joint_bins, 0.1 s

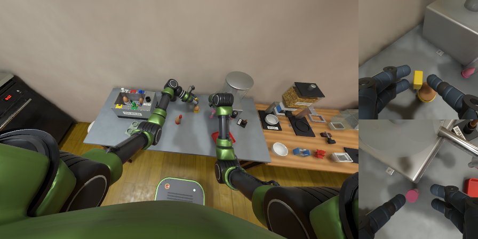R joints -7 15 105 5 -76 141, 639 -186 137, 23 -30 -93, -78 -63 1, 36, tips 0 -27 145, 12 26 146, -12 26 147. L joints -8 36 58 59 -94 34, 722 -39 118, 46 -57 -68, -78 -63 0, 23, tips 0 21 145, 12 -19 147, -12 -20 147. Torso joints 617. Base. Camera 104 8 808, 52 7 -85, 12 -99 0

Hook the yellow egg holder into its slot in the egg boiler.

128 126 123 128 134 127 72 128 128 128 128 128 128 128 128 128 128 128 128 128 128 128 48 128 128 128 128 128 128 128 128 128 128 128 128 128
